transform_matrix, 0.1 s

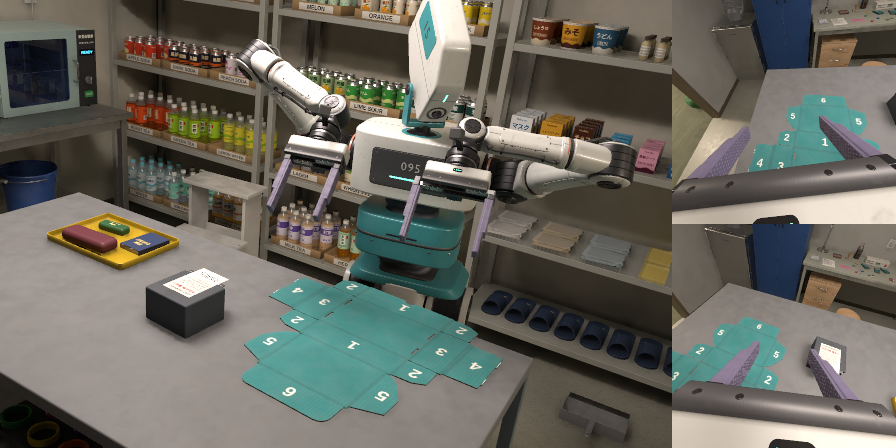R 521 -151 246, 77 0 -64, 0 -100 0, 90. L 521 149 245, 76 0 -65, 0 -100 0, 128. Base. Camera 1672 305 718, -89 -28 -37, -34 94 9
right matrix: 0.643 0.000 0.766 0.521 -0.001 -1.000 0.001 -0.151 0.766 -0.001 -0.643 0.246; gripper: 0.090
left matrix: 0.645 0.004 0.764 0.521 0.003 -1.000 0.003 0.149 0.764 0.000 -0.645 0.245; gripper: 0.128
base: 0.000 0.000 0.000

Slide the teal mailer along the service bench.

right matrix: 0.689 0.044 0.724 0.513 0.035 -0.999 0.027 -0.128 0.724 0.006 -0.689 0.218
left matrix: 0.690 0.004 0.724 0.520 0.002 -1.000 0.004 0.161 0.724 -0.001 -0.690 0.216; gripper: 0.110
